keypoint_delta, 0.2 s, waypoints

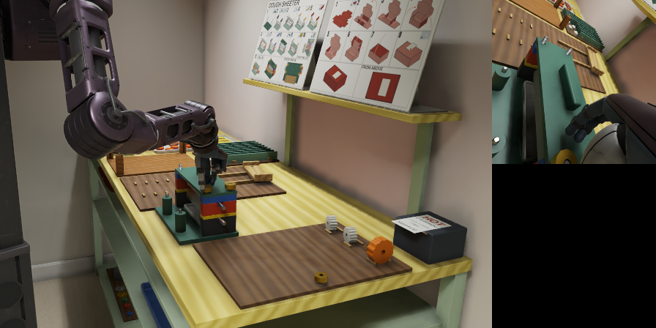R -86 343 1079, 0 100 0, 26 0 96, 40, tips 11 11 105, 20 63 105, 5 64 105, -9 34 55, -18 33 50. Base. Camera 486, 1 26 97, 100 -3 0

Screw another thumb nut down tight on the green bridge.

R495502494501499506498499495t505505500i500500500m500500500r500500499l500500500 B500500500
